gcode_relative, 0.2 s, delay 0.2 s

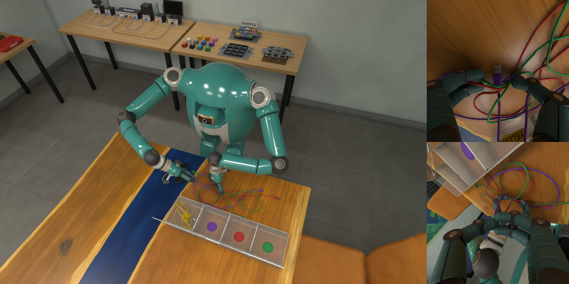R 429 29 918, -21 72 -66, -57 -64 -52, 0, tips 0 -7 130, 12 3 131, -12 1 130. L 348 116 768, 5 4 -100, 70 71 7, 42, tips 0 30 129, 12 -29 131, -12 -29 131. Base. Camera 1052 434 2017, -60 -28 -75, -38 93 -4

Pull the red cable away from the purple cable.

T1 G91 G1 X1.5 Y-1.1 Z3.6
T2 G91 G1 X0.0 Y0.0 Z0.0 A0.0 B0.0 C0.0 S42.4
